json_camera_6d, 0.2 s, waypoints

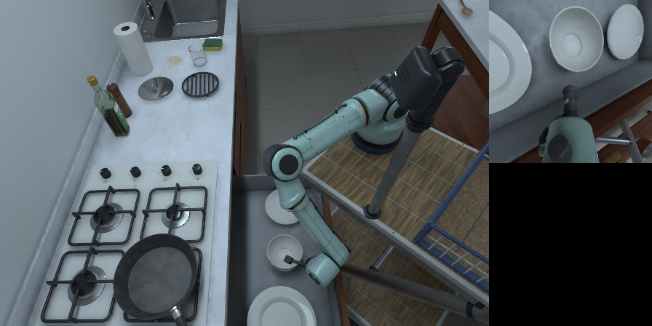R 228 384 1199, -11 20 97, 4 -98 21, 40. Camera 1392, -9 -59 -80
{"arm": {"position": [0.228, 0.384, 1.199], "rotation": [-0.993, -0.063, -0.099, 0.042, -0.978, 0.206], "gripper": 0.040}}

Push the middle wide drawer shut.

{"arm": {"position": [0.278, 0.380, 1.176], "rotation": [-0.990, -0.074, -0.120, 0.066, -0.996, 0.067], "gripper": 0.040}}
